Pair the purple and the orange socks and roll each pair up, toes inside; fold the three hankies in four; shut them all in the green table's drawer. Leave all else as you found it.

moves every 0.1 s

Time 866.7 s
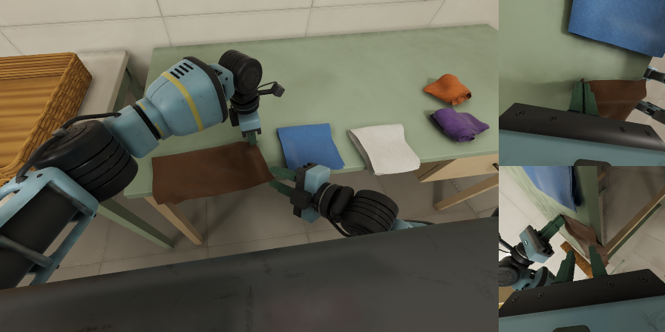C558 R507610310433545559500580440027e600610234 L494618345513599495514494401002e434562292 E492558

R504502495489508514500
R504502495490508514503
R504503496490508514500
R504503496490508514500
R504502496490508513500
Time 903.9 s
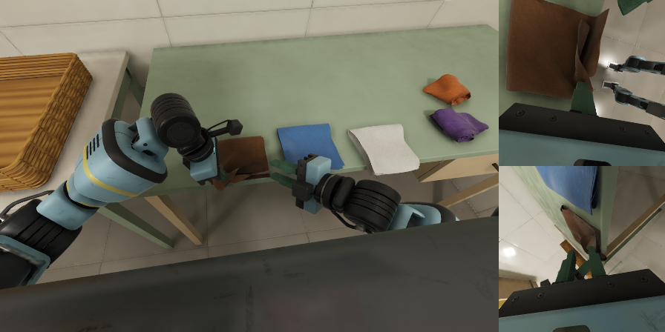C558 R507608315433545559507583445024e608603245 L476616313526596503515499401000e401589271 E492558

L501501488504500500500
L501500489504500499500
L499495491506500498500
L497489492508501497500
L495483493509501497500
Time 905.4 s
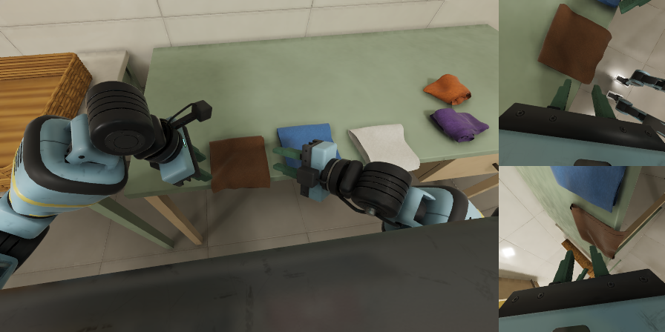C558 R509601318432546557508582443030e610599252 L467598311528593523535512407040e390583269 E492558

R503486510 L487481517496482499510e491474512
R503489509499499501500 L490486517496481498500e497482510
R504490509500500501505 L494488518497481498508e498482510
R504491509500500500500 L494490519497481498500e500484509
R503491508 L494491519497482498507
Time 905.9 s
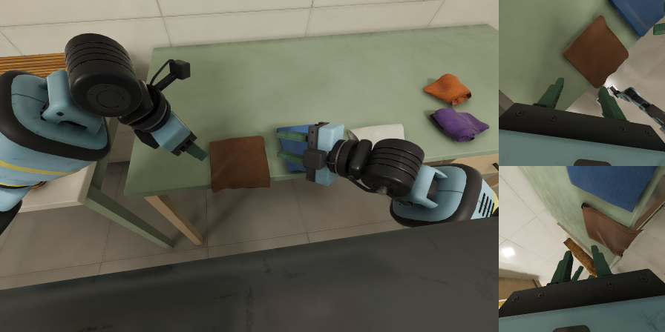C558 R510594324431547555508581442035e611595259 L461589321522594525568504427065e388571275 E492558

R503492508 L495492519497482498500
R504492508500499500505 L495492520497481498508e505490508
R504493508 L495493519497482498500e504489507
R503492508 L494493519497482498507e505490507
R503494507 L494494519497481498500e503486508
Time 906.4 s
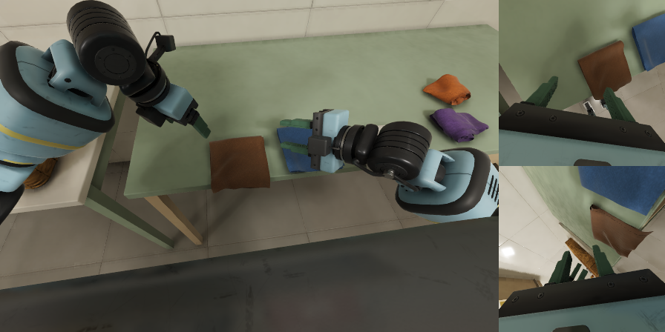C558 R512591328431547555509581442040e612591262 L458585331517595526587498451086e391567279 E492558

R503494507500500501505 L494494520498481498508e502484508
R503495507 L494495520498481498500
R503495506 L495496520497482498507
R504496506 L495497520497482498500
R504497506500500500505 L494497521497481498508
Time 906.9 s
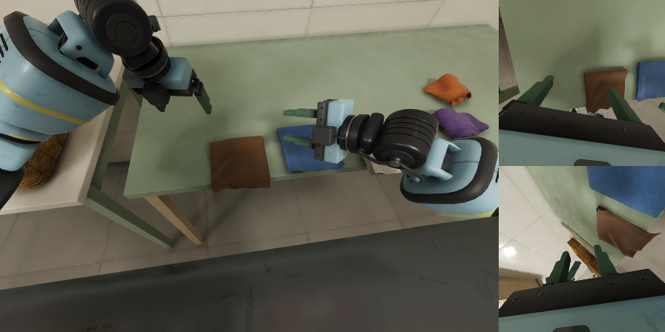C558 R514587331430546555508581442045e613589264 L455583341511596526598493484102e395561283 E492558

R504498505 L494498521498481498500
R503499504 L495499519498483498500
R502499503 L497500511499490499500
hold
L500500500500499500500
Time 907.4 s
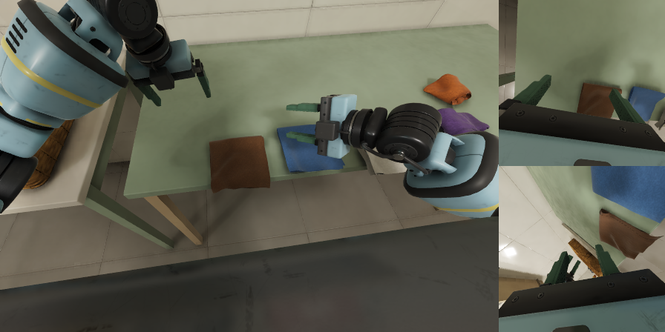C558 R515587334430546555508581442050e614588265 L452582350507596525599490511110e399560286 E492558

L500500500
hold
hold
B500497500
B499493500
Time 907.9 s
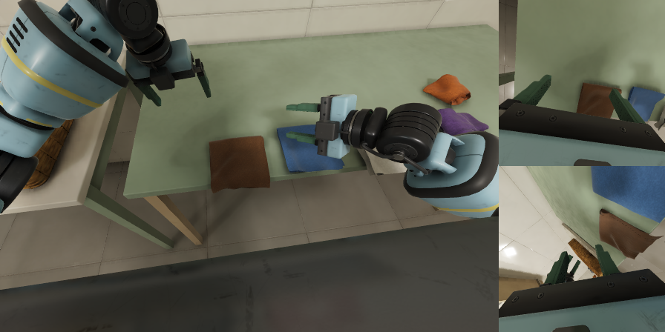C558 R516587334430546555508581442050e614588265 L453582350507596525599490512110e399560286 E492558

B498487500
B498482499
B498477499
B497473499
R500501500 B496469499
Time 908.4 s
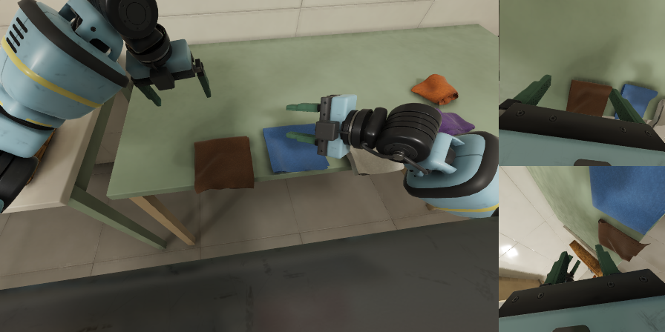C558 R515587333430546555508581442050e613588265 L452582350507596525599490512110e397560286 E492558

B496466499
B496465499
B496464499
B496463499
B496464499
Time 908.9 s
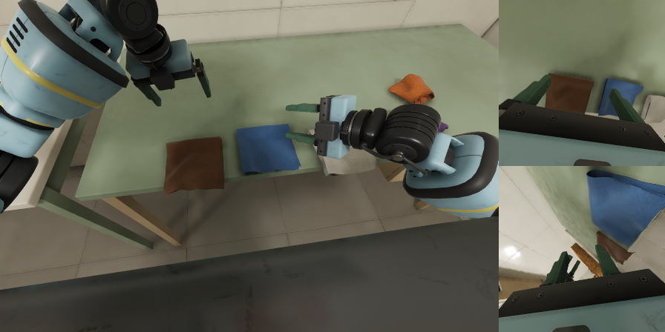C558 R515587333430546555508581442050e614588265 L452582350507596525599490512110e399560286 E492558

B496465499
B496467499
B496470499
B497473499
B497477499
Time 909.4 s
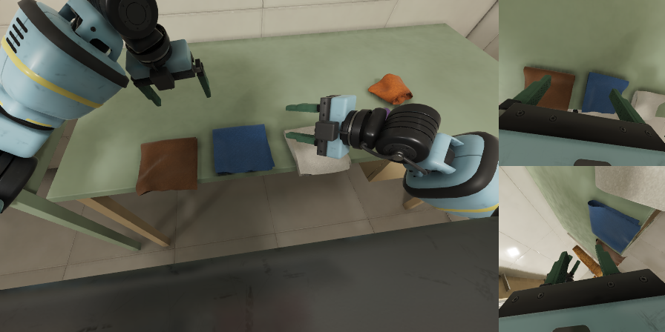C558 R515587333430546555508581442050e612588265 L452582350507596525599490512110e397560286 E492558

B498481499
B499487500
B499492500
hold
B500498500
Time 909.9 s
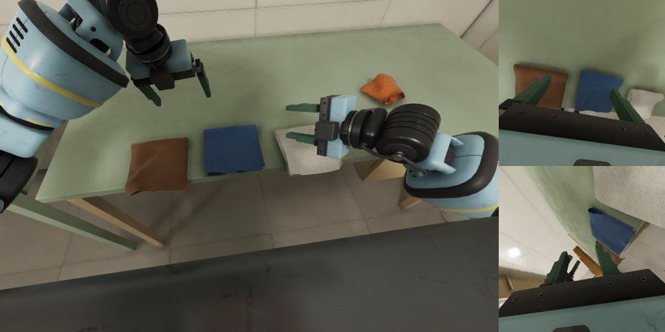C558 R515587333430546554508581442050e614588265 L452582350507596525599490512110e399560286 E492558

B501497500
B501494500
B501492500
B501489500
B501487500
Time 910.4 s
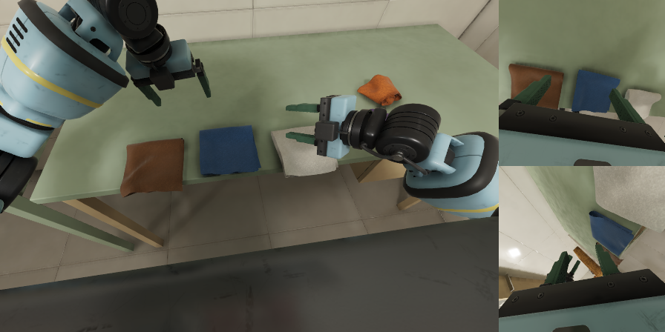C558 R515587333430546555508581442050e614588265 L452582350507596525599490512110e399560286 E492558

B501485500
B501483500
B502480500
B502478500
B502477500
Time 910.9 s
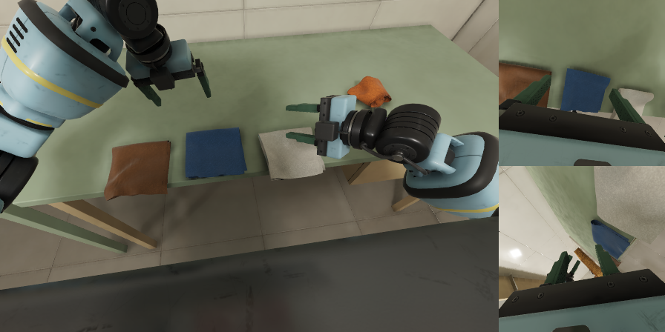C558 R515587333430546555508581442050e613588264 L452582350507596525599490512110e398560285 E492558

B502476500
B503474500
B503471499
B503469499
B503468500
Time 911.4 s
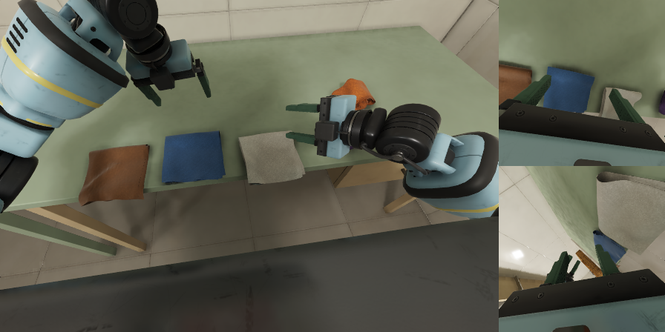C558 R515587333430546555508581442050e612588264 L452582350507596525599490512110e397560285 E492558

B503467500
B503466500
B504464500
B504463500
B504462500
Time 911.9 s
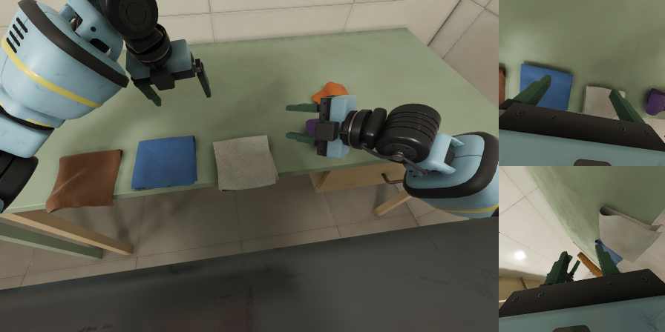C558 R515587333430546555508581442050e612588264 L452582350507596525599490512110e397560285 E492558

B503462500
B503460500
B504460499
B504460499
B504459500
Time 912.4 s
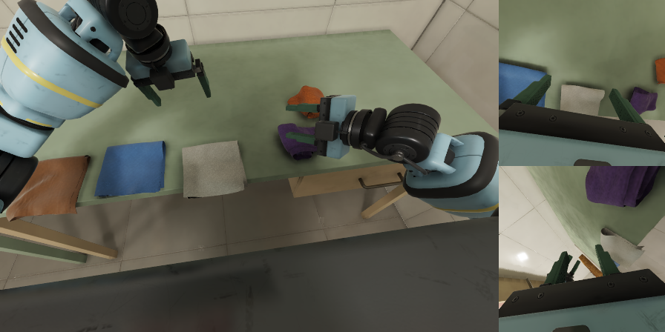C558 R515587333430546555508581442050e614588265 L452582350507596525599490512110e399560286 E492558

B504459500
B504459500
B504460500
B504460500
B504460500
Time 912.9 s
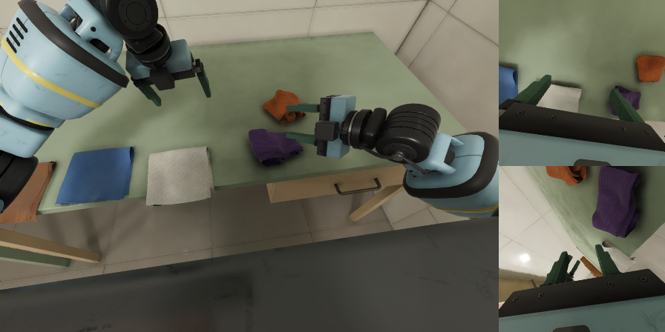C558 R515587333430546555508581442050e612588264 L452582350507596525599490512110e397560285 E492558

B504460500
B503461500
B503461499
B504463499
B504464500
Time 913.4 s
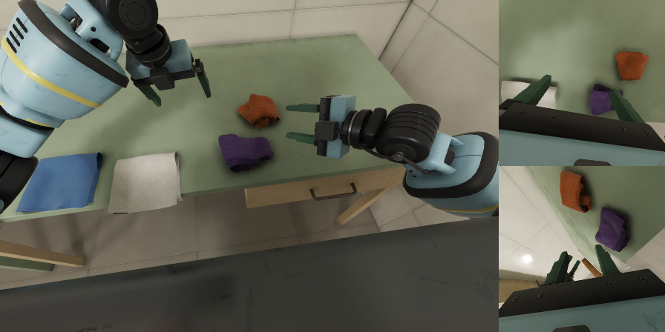C558 R515587334430546555508581442050e614588265 L452582350507596525599490512110e399560286 E492558

B503465500
B503466500
B503467500
B503468500
B503470500
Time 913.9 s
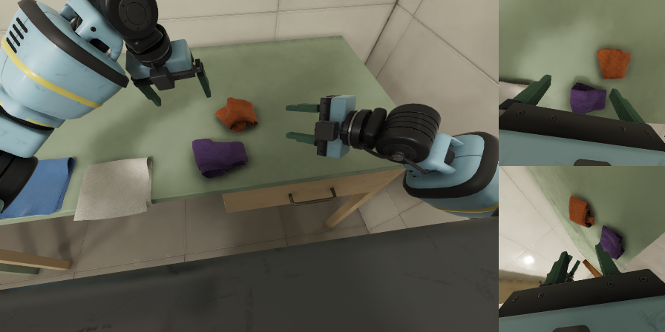C558 R515587333430546555508581442050e612588264 L452582350507596525599490512110e397560285 E492558

B503472500
B503474500
B502476500
B502477500
B502479500
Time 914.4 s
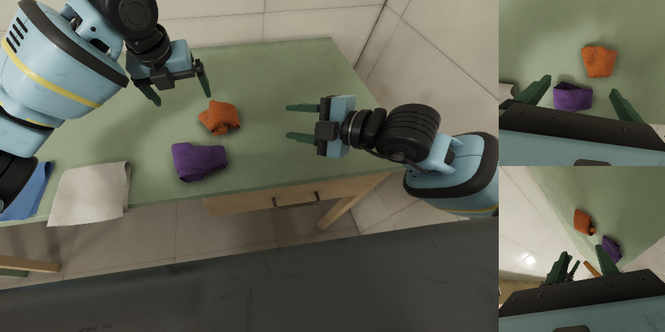C558 R515587333430546554508581442050e614588265 L452582350507596525599490512110e399560286 E492558

B502482500
B501484500
B501486500
B501488500
B501490499
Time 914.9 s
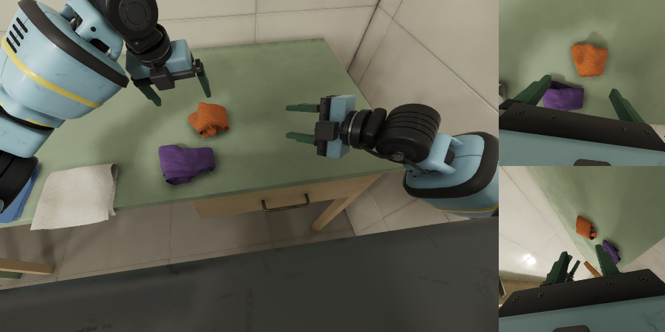C558 R515587333430546555508581442050e613588265 L452582350507596525599490512110e398560286 E492558

B501492499
B501495500
B500497501
hold
hold
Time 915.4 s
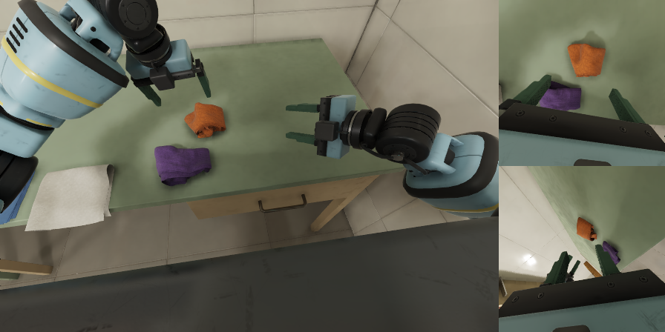C558 R515587333430546555508581442050e614588265 L452582350507596525599490512110e399560286 E492558

hold
hold
L508512507498496501500
L515524514497492502500
L517528516496490502500
L514526514496490502500
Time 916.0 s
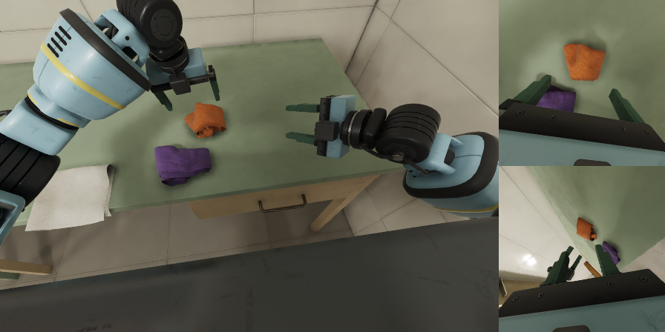C558 R515587333430546555508581442050e614588265 L457590354503598522597492522110e407561288 E492558

L511523510497490502500
L507522508497491503500
L504520506497494502500
L502519506498498501500
L500517505499500501500
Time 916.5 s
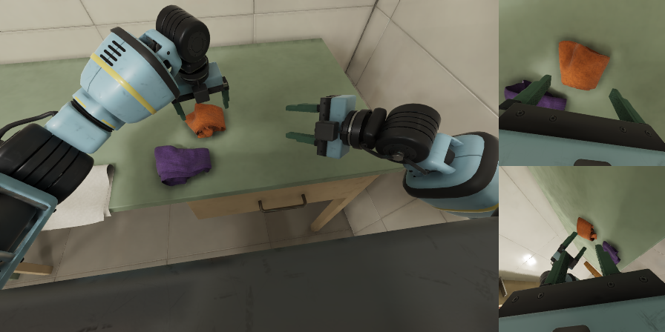C558 R515587333430546555508581442050e614588265 L461601359497599516594498534110e416563290 E492558

L500515504498500501500
L500514502
L500512501499499501500
L500507500499500501500
L500502500
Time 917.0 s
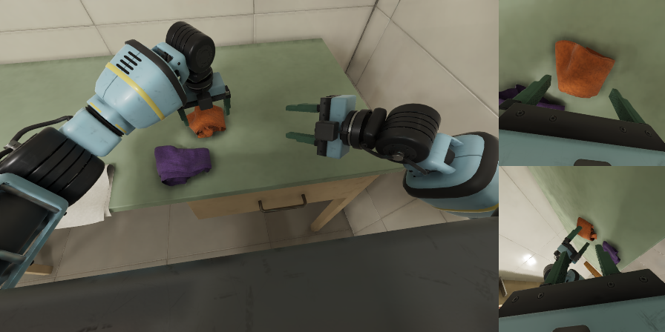C558 R515587333430546555508581442050e614588265 L461608360495599513594500535110e419565290 E492558

hold
hold
L500506501
L499511502
L498514502
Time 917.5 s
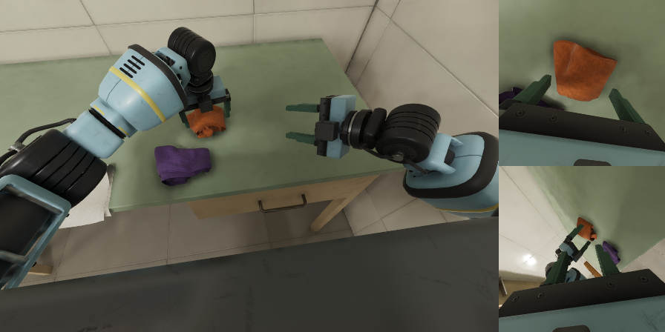C558 R515587333430546555508581442050e614588265 L460611360495599513594500534110e420565290 E492558

L498512502
L499512501
L500512500
L500512500
L500511500
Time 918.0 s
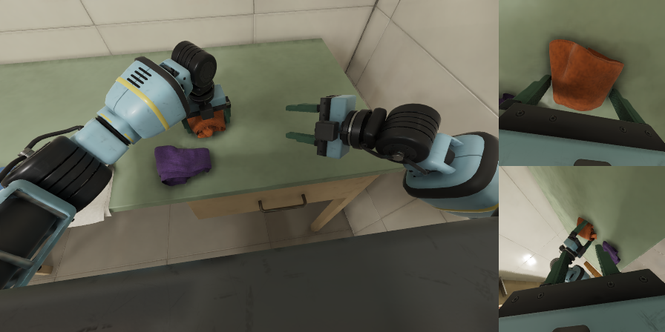C558 R515587333430546555508581442050e614588265 L460617361495599513594500534110e421568289 E492558

hold
L500502500
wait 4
L500501500
L500502500
L500502500500500500486
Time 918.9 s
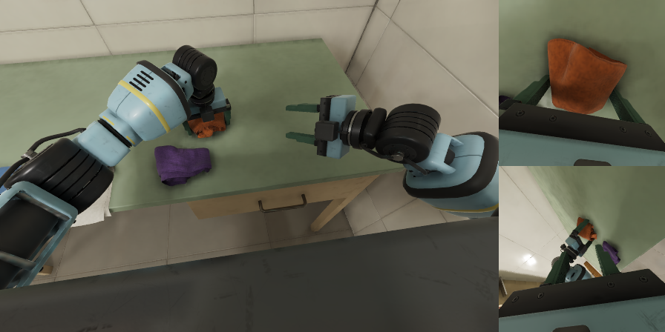C558 R515587333430546555508581442050e614588265 L460619361495599513594500534110e421569289 E492558

hold
hold
L501501501
L501501501500500499490
L501501501500500499490
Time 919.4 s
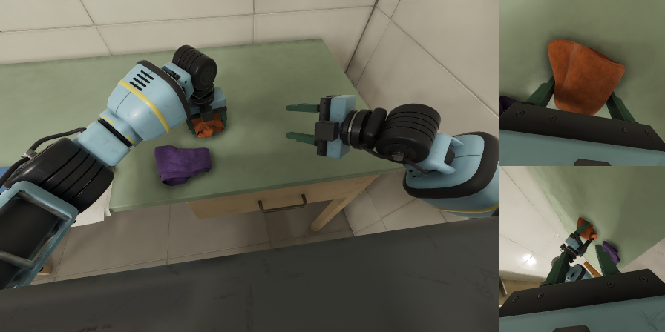C558 R515587334430546555508581442050e614588265 L460619361495599513594500534086e421569289 E492558

L501502500500500500496
hold
hold
L501501500
hold
hold
hold
L501502500
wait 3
L501501500
hold
hold
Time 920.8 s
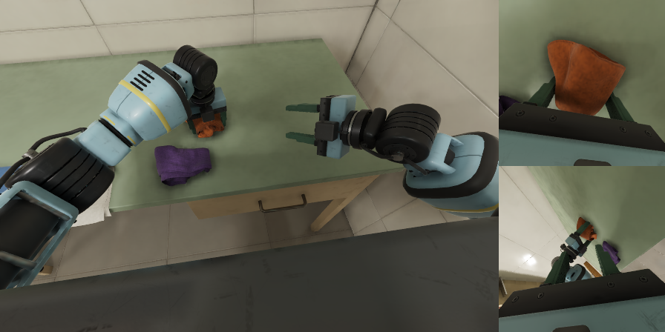C558 R515587333430546555508581442050e614588265 L460619361494599513594501534083e421569289 E492558

hold
hold
L500502500
hold
hold
L501501500
hold
hold
L500502500
hold
hold
L500501500
hold
hold
L500502500
hold
hold
hold
L500501500
hold
hold
hold
L500502500
hold
hold
hold
L500501500
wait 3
L500502500
hold
hold
L500501500
L500501500500500499490
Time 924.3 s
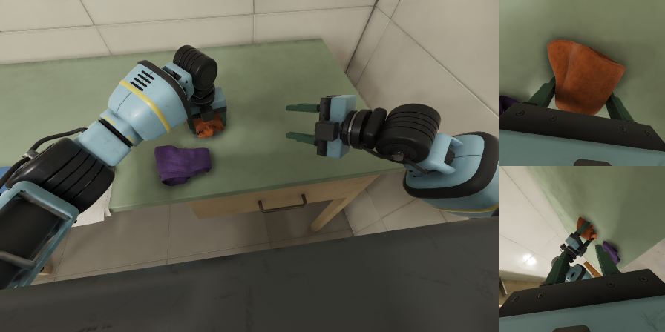C558 R515587333430546555508581442050e614588265 L460619361494599513594501534083e421569289 E492558

L500501500500500499490
L500502500500500499490
L502501501500500499495
hold
hold
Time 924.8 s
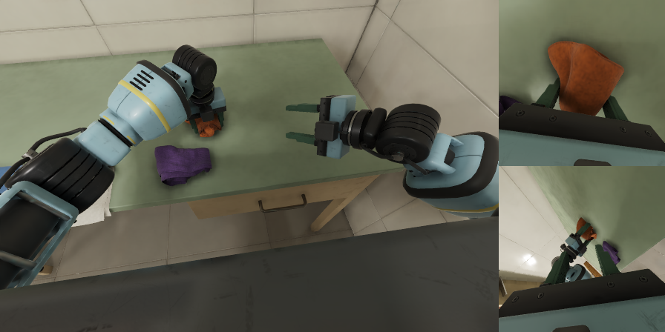C558 R515587333430546555508581442050e614588265 L460619361495599512594501534068e421569289 E492558

L501501501501500500490
L501501500501500500490
L501501500500500499496
hold
L501502501500500499490
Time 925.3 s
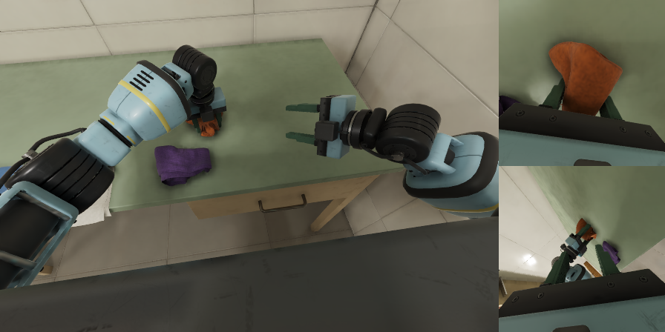C558 R515587333430546555508581442050e614588265 L460619361495599513594500534055e421569289 E492558

L501502501501500500490
L501501501501500500495
hold
hold
hold
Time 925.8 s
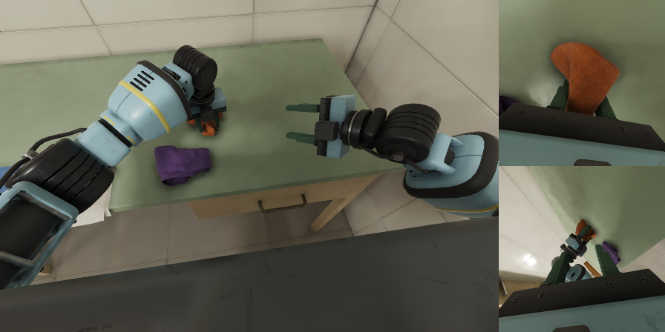C558 R515587333430546555508581442050e614588265 L460619361494599513594501534041e421569289 E492558

L501501500500500499490
L501502500500500499490
L501502501500500500495
hold
L501501501500500499490
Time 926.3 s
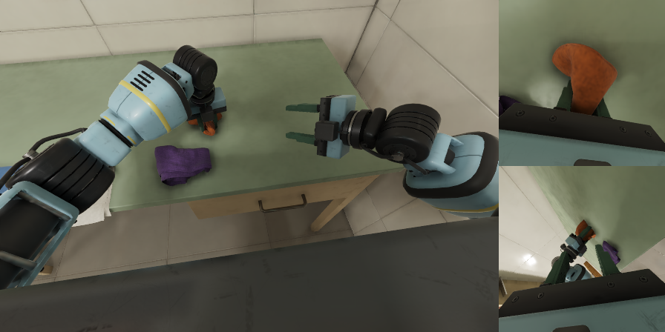C558 R515587334430546555508581442050e614588265 L460619361494599513594501534028e422569289 E492558

L501501500500500499490
L500501500500500500490
hold
L500502500
hold
L499501500500499500490
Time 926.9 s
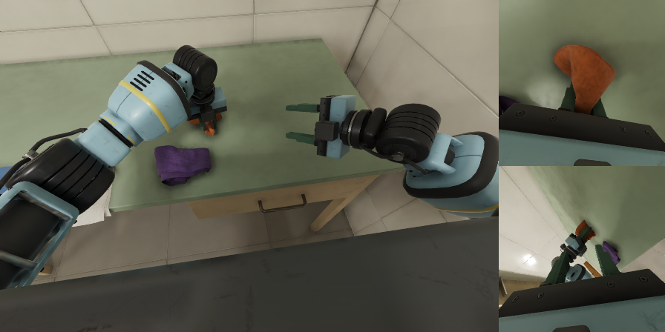C558 R515587333430546555508581442050e614588265 L460619361495599513594500534019e421569289 E492558

hold
L499502500
hold
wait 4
L500490500500501500500
L500479499501501500500
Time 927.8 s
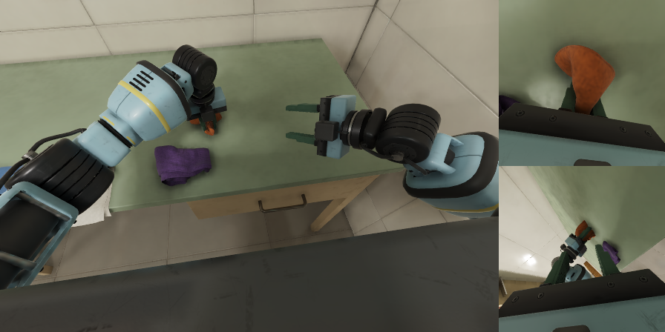C558 R515587333430546555508581442050e614588265 L460618361496599513594500534018e421569289 E492558

L499474499502501500500
L500475499502502500500
L501478498
L501480497502502500500
L500483497502508501500
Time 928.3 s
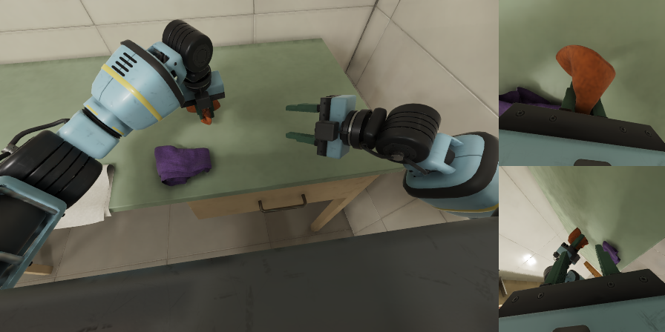C558 R515587333430546555508581442050e614588265 L461605360496598517595498531018e417566290 E492558

L498484496503513502500
L497485494503516502500
L496486492503517503500
L495487491503517503500
L494488490503517503500e481495496
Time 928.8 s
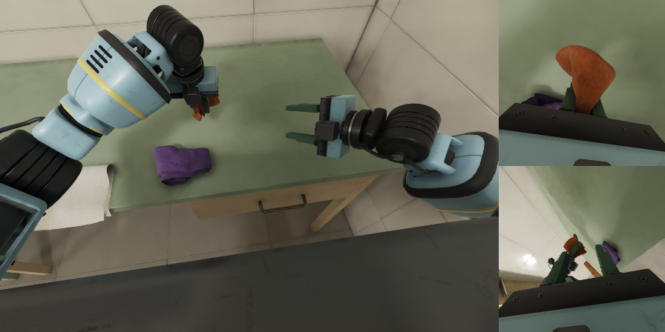C558 R515587333430546555508581442050e614588265 L459597356498597523600501503018e410564288 E492558

L493488489503517503500
L493489488503517503500
L492490487503517503500
L492491487503517503500
L492492487502517503500
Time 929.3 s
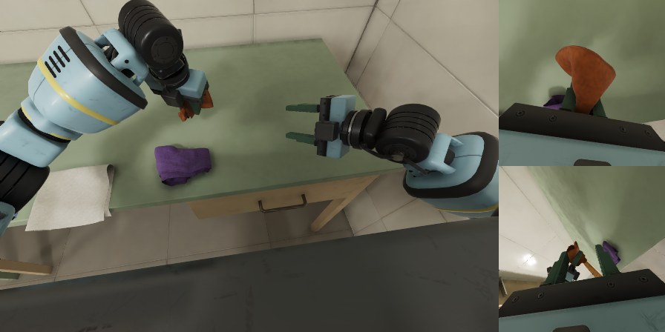C558 R515587333430546554508581442050e614588265 L455592350501596530596507473018e399563285 E492558

L493494488502517503500
L494496488503517503500
L494498488503517503500
L494499489503517504500
L495499490503518505500
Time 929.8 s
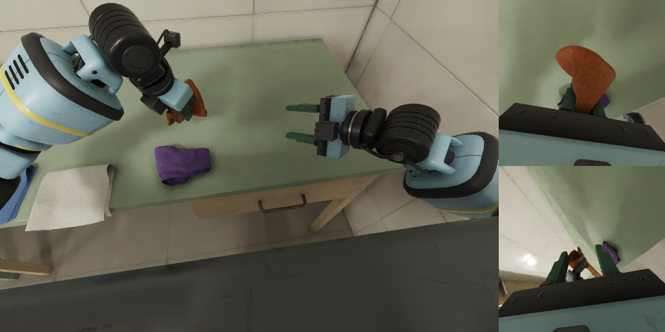C558 R515587333430546554508581442050e614588265 L451590344506594533583514446018e391563281 E492558

L496500489504518505500
L496500489504517505500
L496500490504517505500
L496499490503517505500
L496500489503517506500e487495492
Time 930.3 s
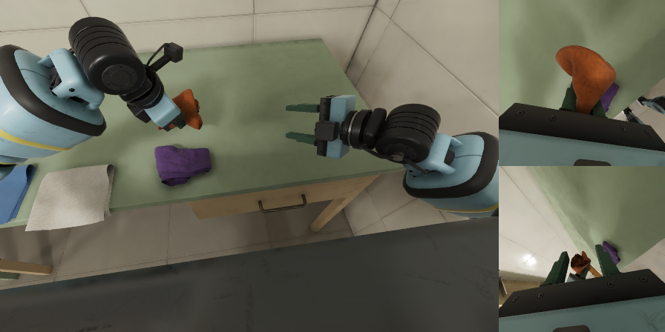C558 R515587333430546555508581442050e614588265 L449589339508592537564524427018e384562276 E492558

L496500489504517506500e487494492
L497499490504517505500
L497500490504517505500
L497500489504517505500
L497500489504517505500
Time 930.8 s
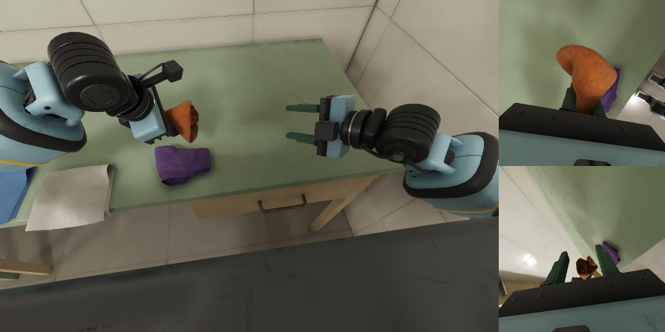C558 R515587333430546554508581442050e614588265 L448589332512590541534535413018e378561272 E492558

L497500489503517506500
L498501490503516505500
L499500494502511503500
hold
hold
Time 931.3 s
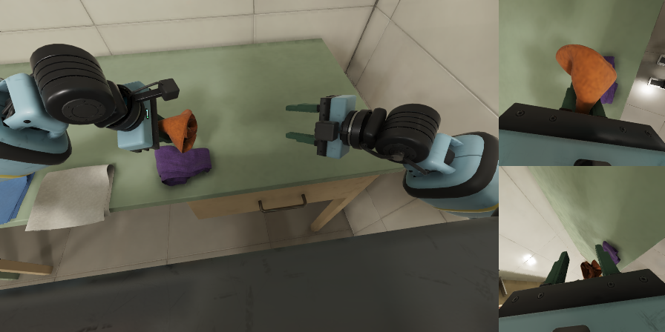C558 R515587333430546555508581442050e614588265 L447590328515590541512540409018e374560268 E492558

hold
hold
B499500500
B497500500
B496500500
B494500500
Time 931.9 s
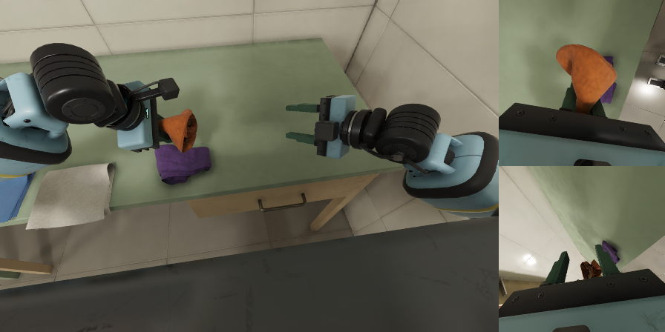C558 R515587334430546555508581442050e614588265 L447589328515590542512540409018e374560269 E492558

B493500500
L500500500501501501500 B492500500
B491500500
B490500500
B490500500
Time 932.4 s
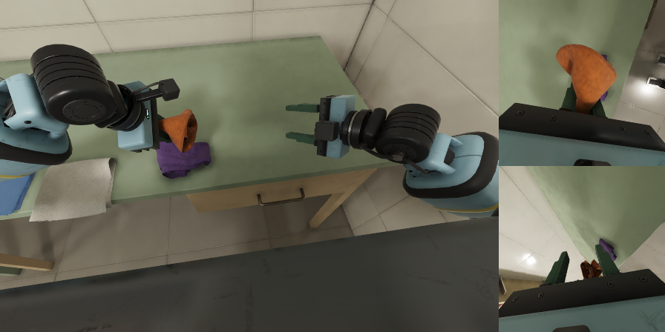C558 R515587333430546555508581442050e614588265 L447589328515589542512541409018e374560269 E492558

B490500500
B490500500
B490500500
B490500500
B491500500
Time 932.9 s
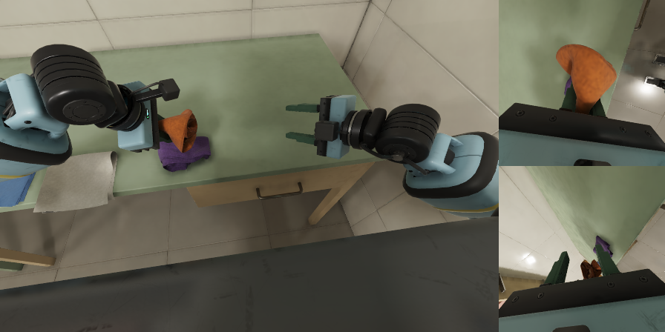C558 R515587334430546555508581442050e614588265 L447589328515590542512541409018e374560269 E492558

B493500500
B494500500
B496500500
B497500500
hold
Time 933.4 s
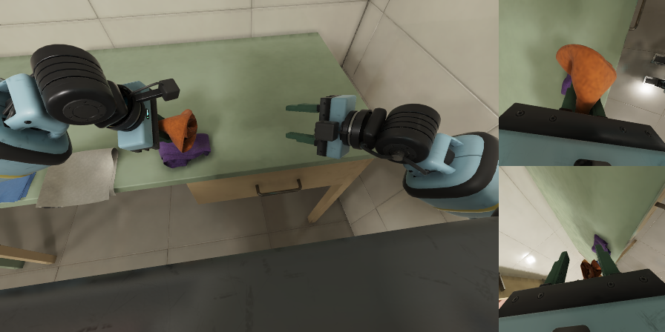C558 R515587333430546555508581442050e614588265 L447589328515590542512541409018e374560269 E492558

hold
B499500500
B497500500
B495500500
B493500500
